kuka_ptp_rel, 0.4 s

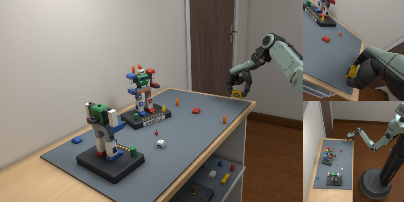R joints 50 16 94 27 -82 -43, 525 -359 68, 4 -1 -100, 100 -7 4, 26, tips 19 24 149, 20 85 150, 8 53 77, -14 50 69. Torso joints 693. Base. Camera 137 724 476, 61 -71 -36, -78 -62 -8

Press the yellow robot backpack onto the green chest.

PTP_REL {A1 -10.40, A2 -4.38, A3 12.99, A4 -5.32, A5 -4.54, A6 12.01}
GRIP(11.3)
SET_middle({middle_x 0.0, middle_y 1.0, middle_z -1.0})
SET_ring({ring_x 0.0, ring_y 0.8, ring_z -1.5})
